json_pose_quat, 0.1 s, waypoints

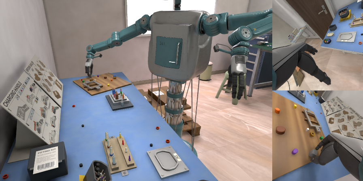R 298 -680 41, 1 0 -100, 86 51 0, 17, tips 15 25 124, 16 69 126, 6 44 74. L 372 499 248, 0 0 -100, -86 -50 0, 96, tips 15 12 123, 21 -106 124, 4 -106 125. Base. Camera 1148 714 554, -66 -64 -39, -69 72 -2
{"right": {"position": [0.298, -0.680, 0.041], "rotation": [0.004, 0.495, 0.869, 0.000], "gripper": 0.017, "thumb": [0.015, 0.025, 0.124], "index": [0.016, 0.069, 0.126], "middle": [0.006, 0.044, 0.074]}, "left": {"position": [0.372, 0.499, 0.248], "rotation": [0.001, 0.867, -0.498, 0.002], "gripper": 0.096, "thumb": [0.015, 0.012, 0.123], "index": [0.021, -0.106, 0.124], "middle": [0.004, -0.106, 0.125]}, "base": [0.000, 0.000, 0.000]}

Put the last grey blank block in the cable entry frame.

{"right": {"position": [0.298, -0.679, 0.042], "rotation": [-0.002, 0.499, 0.867, 0.001], "gripper": 0.016, "index": [0.015, 0.070, 0.125]}, "left": {"position": [0.373, 0.499, 0.248]}}
